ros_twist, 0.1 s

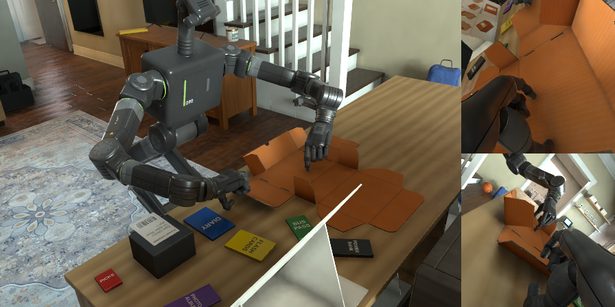R 574 -264 35, 11 50 -86, 3 86 50, 25, tips 16 19 106, 16 75 108, 6 43 74, -10 40 66, -21 39 60. L 606 61 14, 1 1 -100, -25 97 1, 48, tips 14 -6 121, 14 -93 122, 6 -44 74, -10 -40 66, -22 -39 59. Base. Camera 1282 -980 728, -63 61 -48, 72 69 -6

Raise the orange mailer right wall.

right_twist: {linear: {x: -0.002, y: 0.042, z: -0.012}, angular: {x: 0.00, y: 0.00, z: 0.00}}
right_gripper: {position: 0.026}
right_thumb: {thumb_x: 0.000, thumb_y: 0.000, thumb_z: 0.000}
right_index: {index_x: 0.000, index_y: 0.000, index_z: 0.000}
right_middle: {middle_x: 0.000, middle_y: 0.000, middle_z: 0.000}
right_ring: {ring_x: 0.000, ring_y: 0.000, ring_z: 0.000}
right_little: {little_x: 0.000, little_y: 0.000, little_z: 0.000}
left_twist: {linear: {x: 0.000, y: 0.000, z: 0.000}, angular: {x: 0.00, y: 0.00, z: 0.00}}
left_gripper: {position: 0.049}
left_thumb: {thumb_x: 0.000, thumb_y: 0.000, thumb_z: 0.000}
left_index: {index_x: 0.005, index_y: 0.012, index_z: 0.004}
left_middle: {middle_x: 0.000, middle_y: 0.000, middle_z: 0.000}
left_ring: {ring_x: 0.000, ring_y: 0.000, ring_z: 0.000}
left_little: {little_x: 0.000, little_y: 0.000, little_z: 0.000}
cmd_vel: {linear: {x: 0.000, y: 0.000}, angular: {z: 0.00}}
